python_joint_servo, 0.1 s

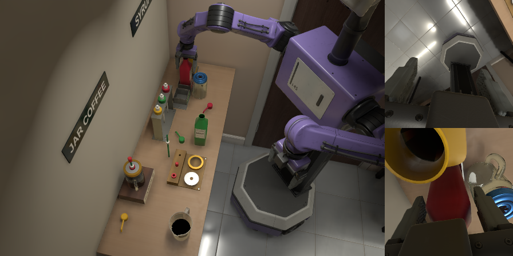R joints 117 12 -53 102 87 -61 48, 350 -558 137, 9 11 -99, -77 64 0, 75. L joints 156 51 44 118 96 102 -163, 409 223 410, 0 0 -100, 0 -100 0, 94. Torso joints 821. Base. Camera 872 484 1280, -27 -50 -82, -89 46 1
right.servo_j([2.045, 0.215, -0.918, 1.784, 1.516, -1.072, 0.839])
right.gripper.move(0.075)
left.servo_j([2.731, 0.888, 0.761, 2.052, 1.668, 1.787, -2.853])
left.gripper.move(0.094)
torso.move(0.821)
base.move(0.000, 0.000, 0.000)

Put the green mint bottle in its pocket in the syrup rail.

right.servo_j([2.116, 0.163, -0.963, 1.823, 1.475, -1.118, 0.892])
left.servo_j([2.733, 0.891, 0.760, 2.053, 1.667, 1.788, -2.854])
